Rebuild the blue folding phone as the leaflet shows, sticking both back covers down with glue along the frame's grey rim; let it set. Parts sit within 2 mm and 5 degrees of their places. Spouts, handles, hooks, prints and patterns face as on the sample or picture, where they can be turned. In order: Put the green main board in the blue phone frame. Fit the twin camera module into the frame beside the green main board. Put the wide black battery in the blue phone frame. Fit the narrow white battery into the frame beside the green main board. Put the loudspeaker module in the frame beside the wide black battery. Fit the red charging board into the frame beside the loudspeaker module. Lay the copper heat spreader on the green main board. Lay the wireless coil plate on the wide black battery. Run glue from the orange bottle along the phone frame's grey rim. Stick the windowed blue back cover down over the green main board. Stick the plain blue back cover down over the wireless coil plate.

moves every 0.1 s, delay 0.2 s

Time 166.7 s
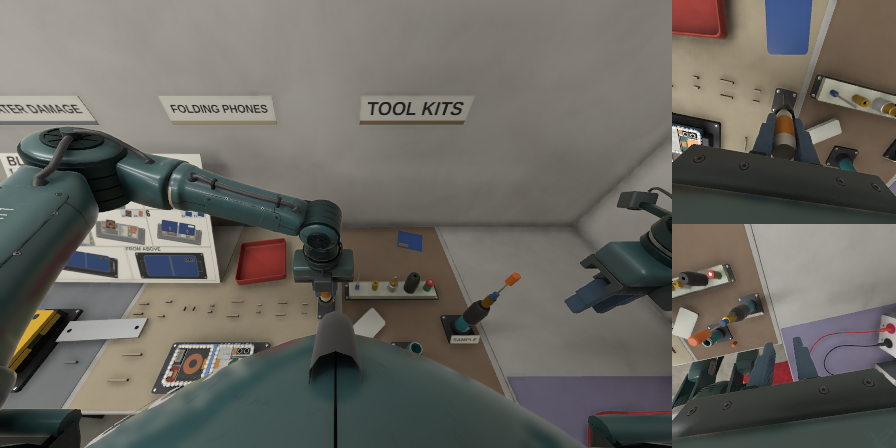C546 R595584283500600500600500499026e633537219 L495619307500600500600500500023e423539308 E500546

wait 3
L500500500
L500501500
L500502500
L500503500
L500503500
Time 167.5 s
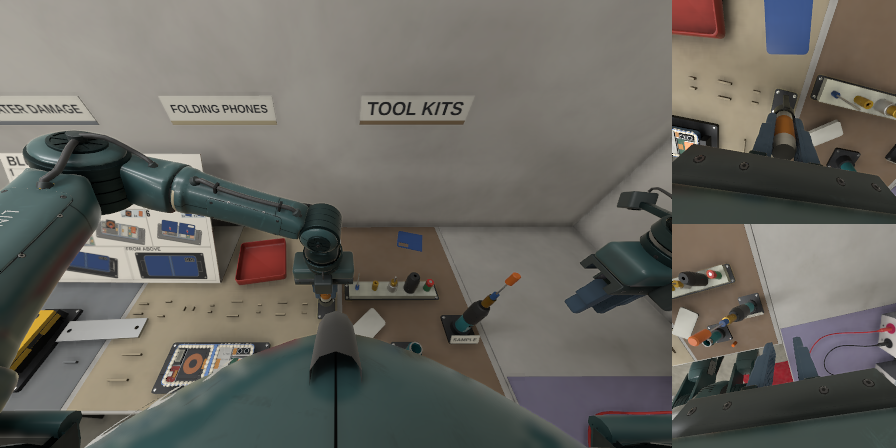C546 R595584283500600500600500499026e633537219 L495620307500600500600500500023e423540308 E500546

L500502500
L500502500
L500502500
L500502500
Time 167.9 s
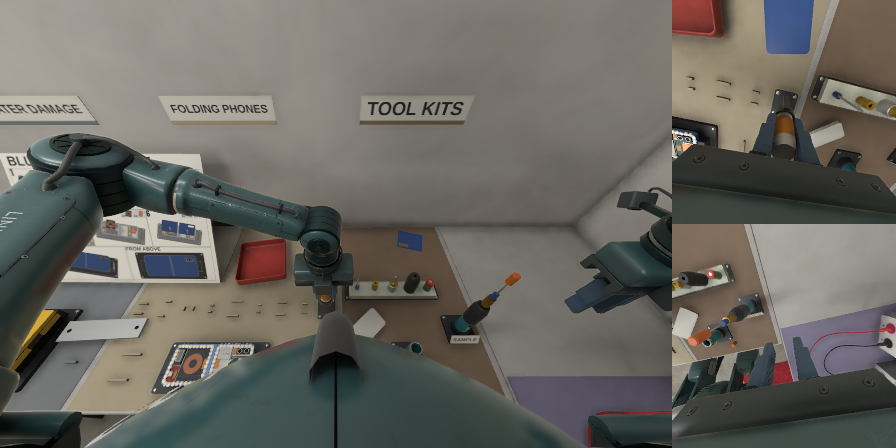C546 R595584283500600500600500499026e633537219 L495621307500600500600500500023e423541308 E500546

L500500500
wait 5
L500500500500500500517
hold
hold
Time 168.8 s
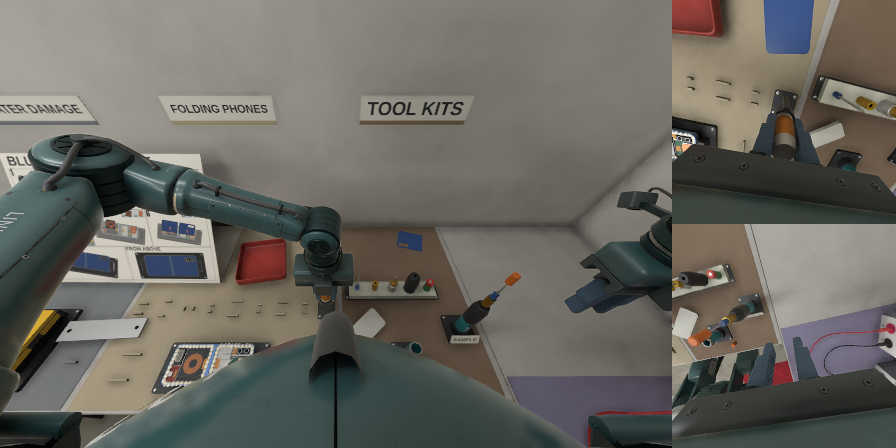C546 R595584283500600500600500499026e633537219 L495621306500600500600500500023e423541308 E500546

hold
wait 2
L500496500500500500506
L500490500
L500481500
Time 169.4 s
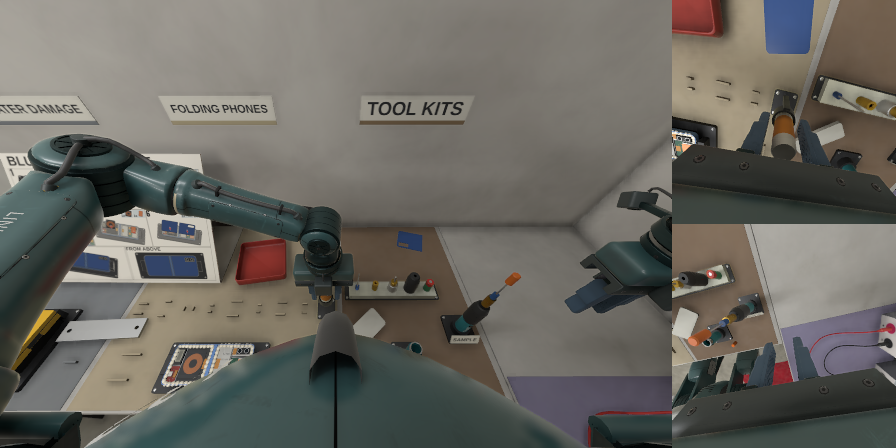C546 R595584283500600500600500499026e633537219 L495621306500600500600500500040e423541308 E500546

L500472500
L500466500
L500466500
L500474500
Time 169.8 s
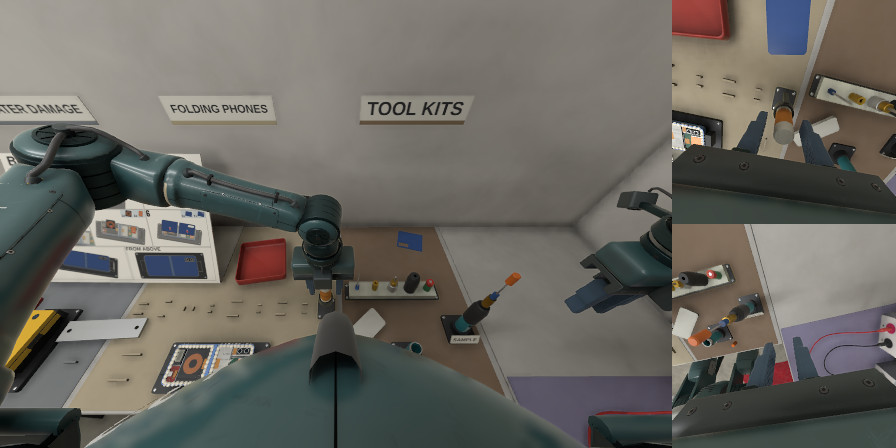C546 R595584283500600500600500499026e633537219 L495614307500600500600500500046e422537308 E500546

L500487500
hold
hold
hold
